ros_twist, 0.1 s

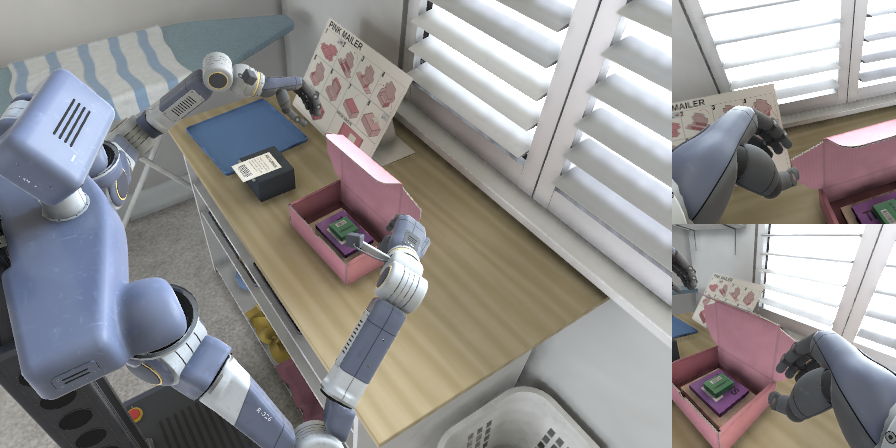R 555 -135 961, 9 63 -77, 85 35 39, 26, tips 15 26 124, 21 67 125, 4 67 125, -12 68 122, -27 69 109. L 588 250 1018, 33 -48 -81, -94 -13 -31, 26, tips 15 -26 124, 21 -67 125, 4 -68 125, -13 -68 122, -27 -69 110. Base. Camera 86 -719 1773, 35 60 -72, 86 -52 -1

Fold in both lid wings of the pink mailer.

right_twist: {linear: {x: 0.086, y: -0.049, z: 0.083}, angular: {x: 0.03, y: 0.47, z: -0.51}}
right_gripper: {position: 0.026}
right_thumb: {thumb_x: 0.000, thumb_y: 0.000, thumb_z: 0.000}
right_index: {index_x: 0.000, index_y: 0.000, index_z: 0.000}
right_middle: {middle_x: 0.000, middle_y: 0.000, middle_z: 0.000}
right_ring: {ring_x: 0.000, ring_y: 0.000, ring_z: 0.000}
right_little: {little_x: 0.000, little_y: 0.000, little_z: 0.000}
left_twist: {linear: {x: 0.106, y: 0.047, z: 0.000}, angular: {x: -0.19, y: 0.34, z: -0.15}}
left_gripper: {position: 0.026}
left_thumb: {thumb_x: 0.000, thumb_y: 0.000, thumb_z: 0.000}
left_index: {index_x: 0.000, index_y: 0.000, index_z: 0.000}
left_middle: {middle_x: 0.000, middle_y: 0.000, middle_z: 0.000}
left_ring: {ring_x: 0.000, ring_y: 0.000, ring_z: 0.000}
left_little: {little_x: 0.000, little_y: 0.000, little_z: 0.000}
cmd_vel: {linear: {x: 0.000, y: 0.000}, angular: {z: 0.00}}
